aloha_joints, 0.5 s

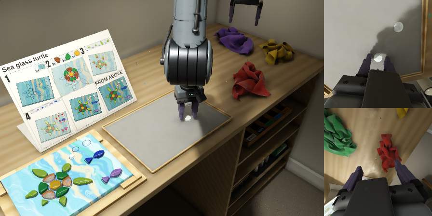R joints -50 -1 4 142 49 -92 17, 130 -320 255, 0 0 -100, -94 -34 0, 94. L joints -18 25 -56 96 4 -65 15, 119 96 26, 0 0 -100, -65 -76 0, 39. Torso joints 761. Base. Camera -329 829 708, 49 -63 -61, -79 -61 -1
[-0.310, 0.440, -0.978, 1.668, 0.067, -1.137, 0.270, 0.41, -0.878, -0.023, 0.063, 2.477, 0.861, -1.614, 0.303, 1.00, 0.761, 0.000, 0.000, 0.000]

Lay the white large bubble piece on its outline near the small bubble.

[-0.306, 0.431, -0.977, 1.644, 0.065, -1.121, 0.269, 0.12, -0.878, -0.023, 0.063, 2.477, 0.861, -1.614, 0.302, 1.00, 0.761, 0.000, 0.000, 0.000]
